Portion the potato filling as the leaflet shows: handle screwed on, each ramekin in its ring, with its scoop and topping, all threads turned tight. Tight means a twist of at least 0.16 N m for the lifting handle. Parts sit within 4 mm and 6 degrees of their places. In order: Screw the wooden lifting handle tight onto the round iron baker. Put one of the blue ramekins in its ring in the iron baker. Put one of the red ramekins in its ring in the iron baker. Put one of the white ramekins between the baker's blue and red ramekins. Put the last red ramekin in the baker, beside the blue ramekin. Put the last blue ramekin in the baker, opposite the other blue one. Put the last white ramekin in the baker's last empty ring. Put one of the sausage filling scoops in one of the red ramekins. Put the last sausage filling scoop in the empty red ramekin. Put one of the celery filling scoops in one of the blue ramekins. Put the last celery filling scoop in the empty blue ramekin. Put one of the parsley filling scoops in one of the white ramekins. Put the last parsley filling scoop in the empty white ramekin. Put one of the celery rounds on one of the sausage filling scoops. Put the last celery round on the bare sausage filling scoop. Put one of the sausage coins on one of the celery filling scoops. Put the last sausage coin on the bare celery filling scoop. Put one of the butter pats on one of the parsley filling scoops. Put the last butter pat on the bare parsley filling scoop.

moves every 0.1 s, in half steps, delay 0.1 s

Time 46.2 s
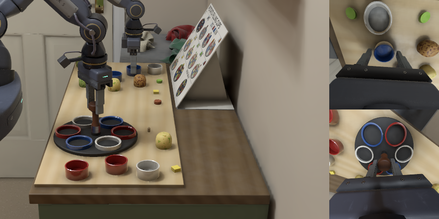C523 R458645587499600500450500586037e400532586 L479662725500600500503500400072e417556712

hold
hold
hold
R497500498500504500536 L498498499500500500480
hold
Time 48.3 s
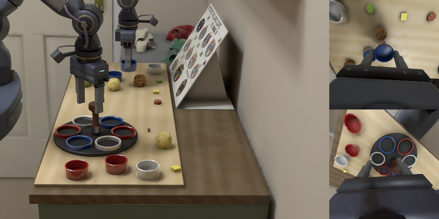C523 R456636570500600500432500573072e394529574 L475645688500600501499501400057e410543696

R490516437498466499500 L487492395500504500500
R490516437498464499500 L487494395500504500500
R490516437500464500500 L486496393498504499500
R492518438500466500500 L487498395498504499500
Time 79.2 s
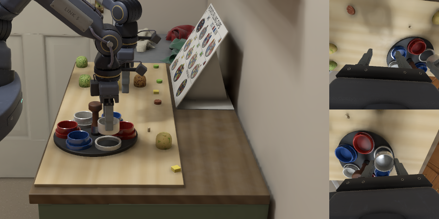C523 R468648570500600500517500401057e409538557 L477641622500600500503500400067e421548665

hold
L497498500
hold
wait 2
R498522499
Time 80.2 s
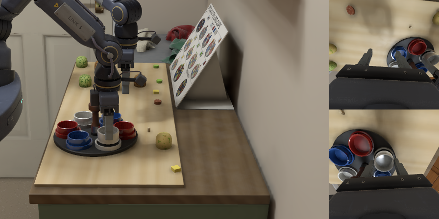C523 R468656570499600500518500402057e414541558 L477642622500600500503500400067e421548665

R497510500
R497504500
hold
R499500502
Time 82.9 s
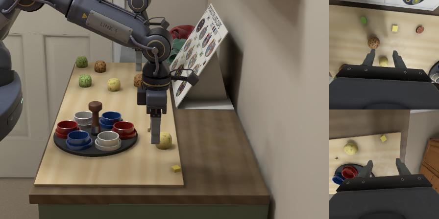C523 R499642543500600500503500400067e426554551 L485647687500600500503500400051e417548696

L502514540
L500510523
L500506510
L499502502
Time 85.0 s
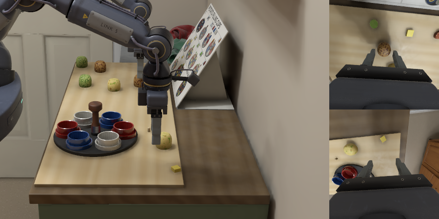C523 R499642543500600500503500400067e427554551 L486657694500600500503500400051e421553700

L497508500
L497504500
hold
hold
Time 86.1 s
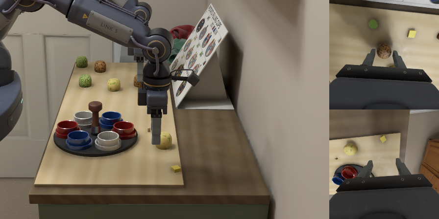C523 R499642543500600500503500400067e427554551 L486659695500600500503500400050e422555700

L498498499501500498497
hold
L497498500500500500497
hold
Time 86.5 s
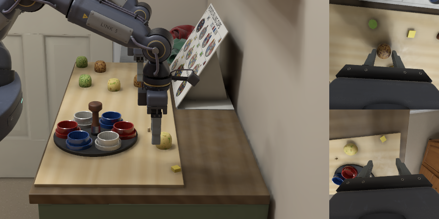C523 R499642543500600500503500400067e427554551 L486659694500600501503501400045e422554699

L497500500500500500497
hold
L498498499500500500497
L498488496
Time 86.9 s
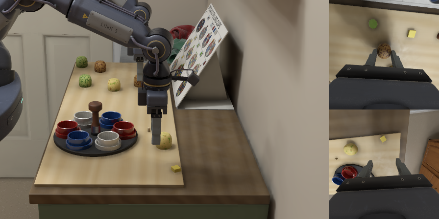C523 R499642543500600500503500400067e427554551 L485659694500600501503501400040e422554700

L499470489
L497456468
L492456438
L490464411e495482471
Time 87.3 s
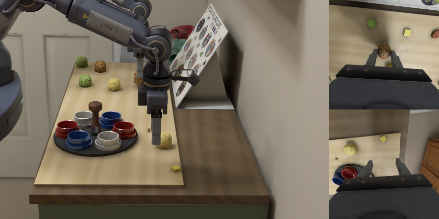C523 R499642543500600500503500400067e427554551 L485654691500600500503500400039e420552698

L489470396
L488476390
L489480386
L489482389
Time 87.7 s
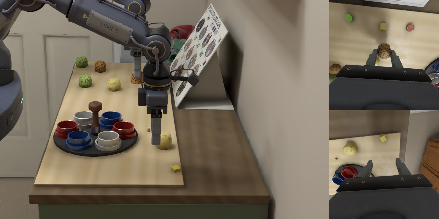C523 R499642543500600500503500400067e427554551 L484648671500600501503501400039e419548690

L489484386
L488486390
L489488389
L488490387
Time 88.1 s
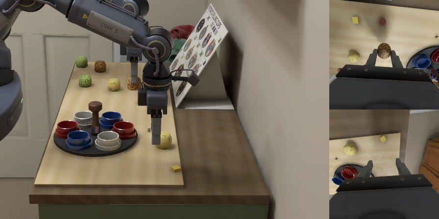C523 R499642543500600500503500400067e427554551 L482645647500600501503501400039e421548678

L488492390498500499500
L488492390
L488494387
L489496386
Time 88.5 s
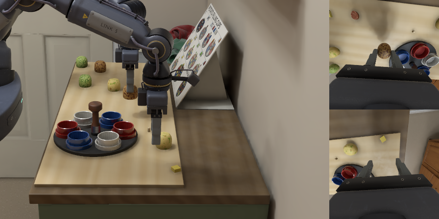C523 R499642543500600500503500400067e427554551 L480643623500600500503500400039e422550665

L488500387
L489502396
L491504410
L493506434
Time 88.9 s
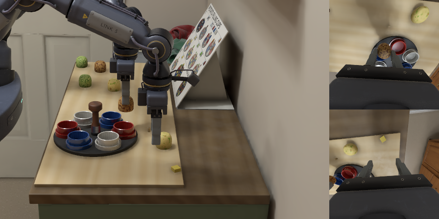C523 R499642543500600500503500400067e427554551 L478643599500600500503500400039e424556649

L493506457
L495506476
L497504490
L500502497
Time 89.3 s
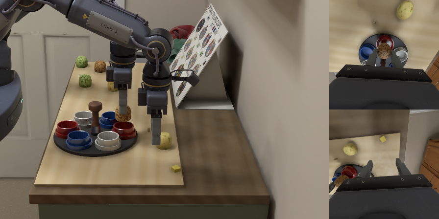C523 R499642543500600500503500400067e427554551 L477645588500600500503500400039e424561641

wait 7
L498498503
hold
L499498504
hold
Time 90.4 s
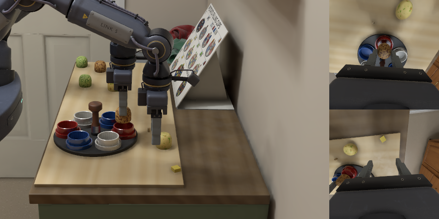C523 R499642543500600500503500400067e427554551 L477645588500600500503500400039e424561641

L498498503
L496502502
L497520500
L499540502
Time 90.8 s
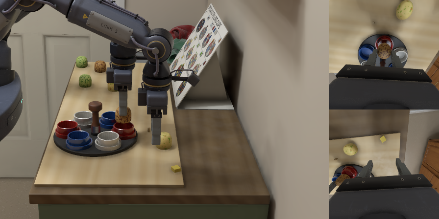C523 R499642543500600500503500400067e427554551 L477646588500600500503500400039e424561641

L499544502
L499532502
L498520503
L498510503
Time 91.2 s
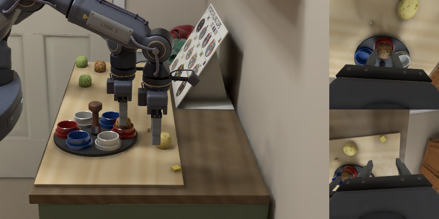C523 R499642543500600500503500400067e427554551 L477654587500600500503500400039e426565640

hold
L499500502
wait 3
R499498502500500500484 L498500503500500500512
hold
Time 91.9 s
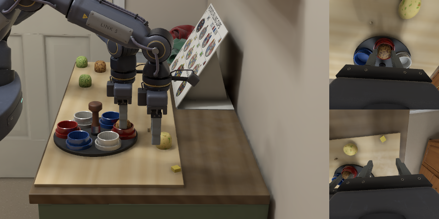C523 R499642543500600500503500400067e427554551 L477655588500600500503500400039e426565639

hold
hold
R496496502
hold
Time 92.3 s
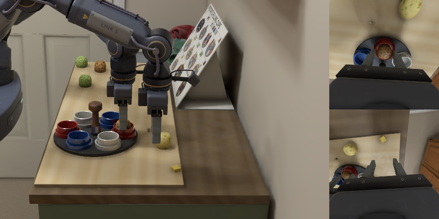C523 R500642543500600500503500400051e427554551 L477656588500600500503500400051e427565639

R499498514 L499486502
R505500536 L499466502
R509502560 L494458521
R513504578 L486466555
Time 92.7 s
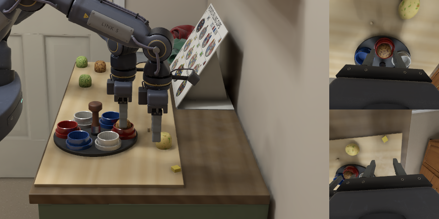C523 R500642546500600501503501400051e427554553 L477652588500600500503500400051e426564640

R515508592 L480476588
R515510595 L478484601e489450577
R513514585 L477490606
R512518570 L475492605
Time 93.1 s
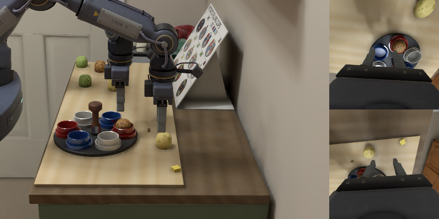C523 R503644564500600500503500400051e431555561 L474647603500600500503500400051e423553652

R510518553 L476494607
R504516534 L477494606
R501512518 L476494607
R498508509 L475496605
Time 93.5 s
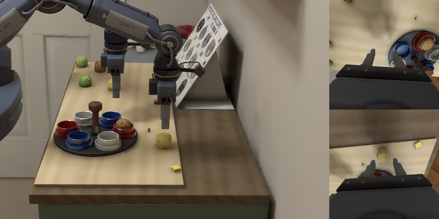C523 R506648575500600500503500400051e434558567 L469646626500600500503500400051e418545668

R498504503 L476496607
L475498605
L475498605
L478498604
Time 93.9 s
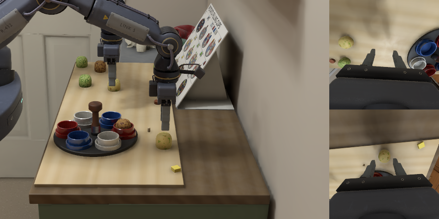C523 R506650576500600500503500400051e434559567 L464646648500600500503500400051e411540682

L478498604
R498498499 L476500607
L474500606
L476500607
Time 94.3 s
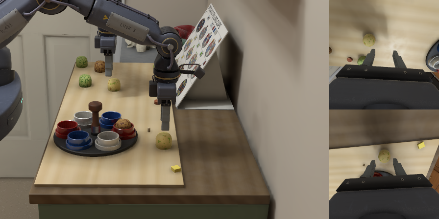C523 R506650576500600500503500400051e434559567 L460646671500600500503500400051e403537693

L478500604
L477502606
L477502603
L476502607
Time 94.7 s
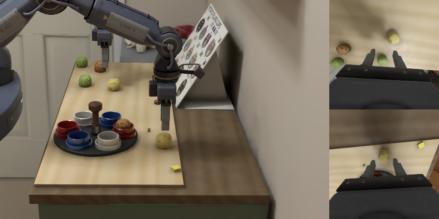C523 R506650576500600500503500400051e434559567 L455646693500600500503500400051e396536701

L476504607
L477506603
L478506594
L481508584
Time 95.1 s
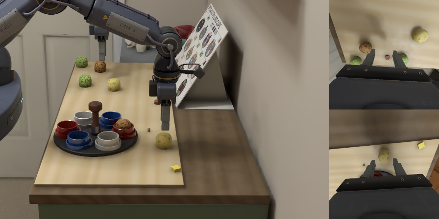C523 R506650576500600500503500400051e434559567 L450647716500600500503500400051e391537708

L485508562
L490508543
L495506524
L494504511
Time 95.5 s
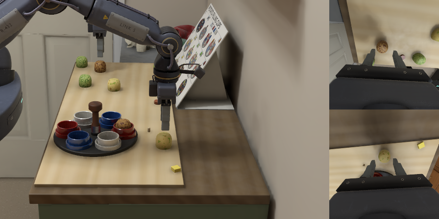C523 R506650576500600500503500400051e434559567 L447649730500600500503500400051e391539712

L496502502
hold
L498500499
hold
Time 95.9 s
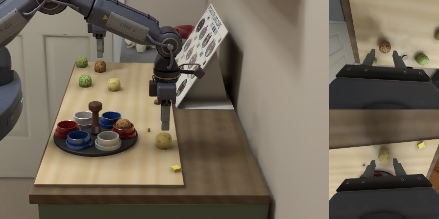C523 R506650576500600500503500400051e434559567 L447650732500600500503500400051e391539712

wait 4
L498498496
hold
hold
hold
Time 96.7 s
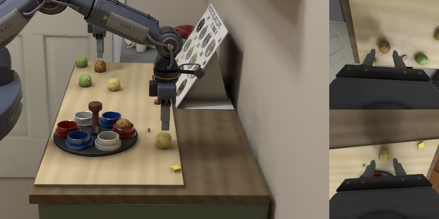C523 R506650576500600500503500400051e434559567 L447650732500600500503500400051e391539712

R497520498 L496518495
R497538498 L493536492
R497542498 L495540494
R497530500 L498528499
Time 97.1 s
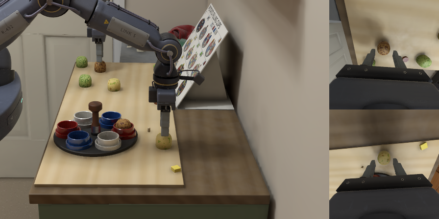C523 R506655576500600500503500400051e435560567 L446655731500600500503500400051e393540713

R496518499 L498518499
R498508499 L498508499
R498504499
L498500499
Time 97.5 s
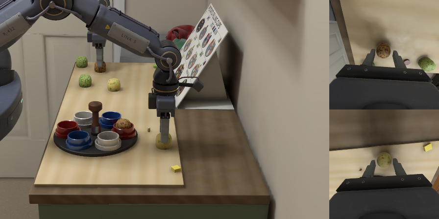C523 R506659576500600500503500400051e437562567 L446659731500600500503500400051e396542714

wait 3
R498498499500500500497 L498498499500500500497
hold
hold
L498498499500500500497
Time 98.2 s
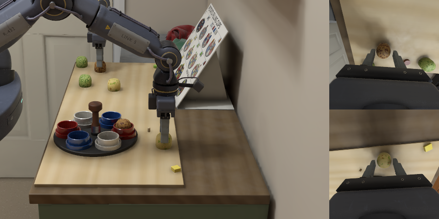C523 R506659576500600500503500400051e437563567 L446659731500600500503500400049e396542714

R498498499500500500497
L498498499500500500497
R498498499500500500497
L498500499500500500497
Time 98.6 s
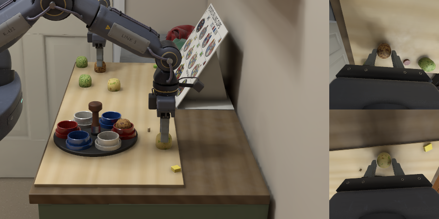C523 R506659576500600500503500400045e437563567 L447659731500600500503500400043e396542714

R498500499500500500497
L497500500500500500497
R497500500500500500497
hold
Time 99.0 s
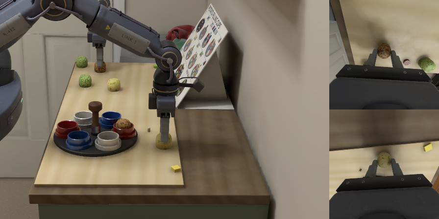C523 R506659576500600500503500400040e437563567 L447659731500600500503500400040e396542714

R497490498 L498488496
R492474494 L497466490
R481460483 L495450471
R463458469 L494446442
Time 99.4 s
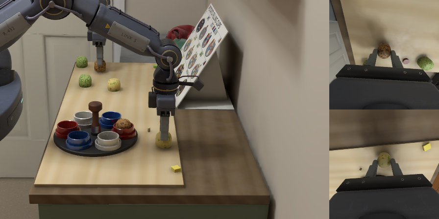C523 R505657576500600500503500400039e436561567 L447656730500600500503500400039e394541713

R448460456 L493452414
R440464447 L492462398
R437468441 L493472391
R435470440 L492478388
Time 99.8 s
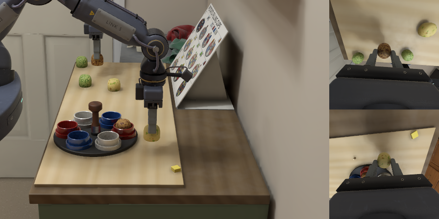C523 R495648567500600500503500400039e427551561 L445646714500600500503500400039e387535707

R437474444 L492480383
R444478455 L491484387
R457484464 L492488386
R471490475 L490490384
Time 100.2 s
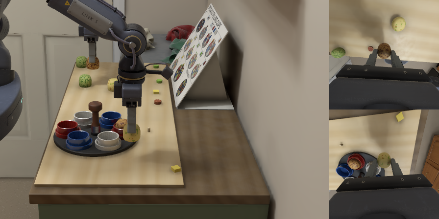C523 R484644557500600500503500400039e416543554 L444643693500600501503501400039e386532701

R485494486 L492492386
R492496494 L491494387
L490494384
L490494384
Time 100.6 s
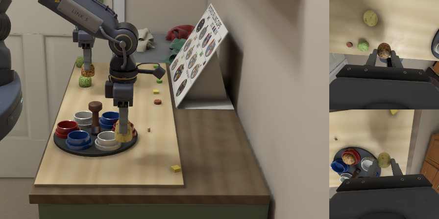C523 R479642552500600500503500400039e413541553 L443641665500600501503501400039e390532694

L490496384e538508454
L490498384
L490500384
L492500383498500499500
